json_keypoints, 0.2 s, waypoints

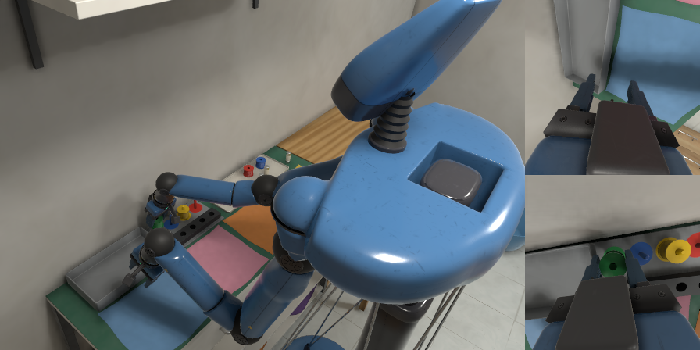R 721 96 75, 38 0 -93, 1 -100 0, 44. L 522 312 134, 45 0 -89, -89 0 -45, 60. Base. Camera -190 759 1113, 46 -66 -60, -79 -61 7
{"right": {"points": [675.7, 96.5, 186.2, 720.8, 128.5, 74.9, 721.2, 64.1, 75.2]}, "left": {"points": [468.1, 311.6, 241.0, 486.2, 311.7, 115.9, 557.7, 311.5, 151.8]}, "base": [0.0, 0.0, 0.000]}

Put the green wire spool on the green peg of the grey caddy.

{"right": {"points": [675.2, 96.2, 167.8, 720.1, 125.0, 56.5, 720.5, 66.7, 56.8]}, "left": {"points": [468.0, 311.5, 241.1, 486.1, 311.6, 115.9, 557.6, 311.4, 151.9]}, "base": [-0.1, 0.4, 0.000]}
